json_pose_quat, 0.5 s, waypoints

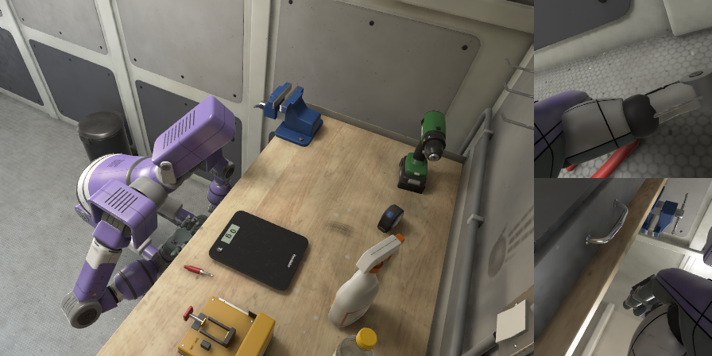R 336 -128 725, 40 -39 83, 11 92 38, 96, tips 15 -13 123, 21 105 125, 4 106 125, -13 107 122. L 100 405 26, 11 -16 -98, 54 -82 19, 95, tips 122 -9 45, 23 -119 118, 5 -120 123, -13 -116 119. Camera 808 -608 1693, -28 63 -72, 89 46 6
{"right": {"position": [0.336, -0.128, 0.725], "rotation": [0.956, 0.204, 0.213, -0.012], "gripper": 0.096, "thumb": [0.015, -0.013, 0.123], "index": [0.021, 0.105, 0.125], "middle": [0.004, 0.106, 0.125], "ring": [-0.013, 0.107, 0.122]}, "left": {"position": [0.100, 0.405, 0.026], "rotation": [0.093, 0.954, 0.285, 0.028], "gripper": 0.095, "thumb": [0.122, -0.009, 0.045], "index": [0.023, -0.119, 0.118], "middle": [0.005, -0.120, 0.123], "ring": [-0.013, -0.116, 0.119]}}

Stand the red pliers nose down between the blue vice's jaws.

{"right": {"position": [0.336, -0.128, 0.726], "index": [0.021, 0.105, 0.124], "middle": [0.004, 0.105, 0.125], "ring": [-0.013, 0.106, 0.122]}, "left": {"position": [0.140, 0.368, 0.022], "rotation": [0.077, 0.919, 0.386, 0.032], "gripper": 0.094, "thumb": [0.122, -0.009, 0.044], "index": [0.022, -0.116, 0.119], "middle": [0.005, -0.118, 0.124], "ring": [-0.015, -0.117, 0.117]}}
